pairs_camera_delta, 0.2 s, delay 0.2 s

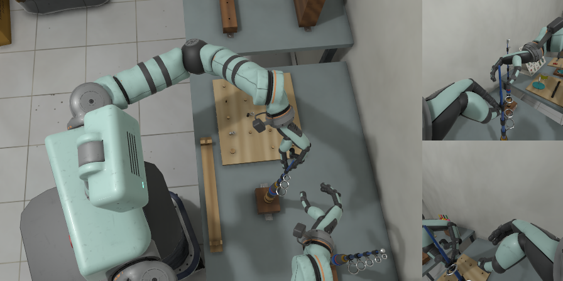R 237 118 909, -28 -60 75, 95 -30 11, 38, tips 13 14 104, 18 64 105, 4 65 105. L 182 60 937, -18 81 56, -96 -26 7, 0, tips 13 -35 103, 14 -45 105, 5 -37 59. Base. Camera 1305, 0 -34 -94

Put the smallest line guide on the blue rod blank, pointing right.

R: rotation rx=+0.0 ry=+0.1 rz=+0.0 grip=+1 thumb thumb_x=+0 thumb_y=+0 thumb_z=+0 index index_x=+0 index_y=+0 index_z=+0 middle middle_x=+0 middle_y=+0 middle_z=+0 | L: position x=-1 y=-1 z=+0 rotation rx=-0.1 ry=-2.7 rz=-7.1 thumb thumb_x=+0 thumb_y=+3 thumb_z=+1 index index_x=+0 index_y=-3 index_z=+1 middle middle_x=+0 middle_y=+0 middle_z=+1 | base forward=+0 left=+0 turn_left=+0.0
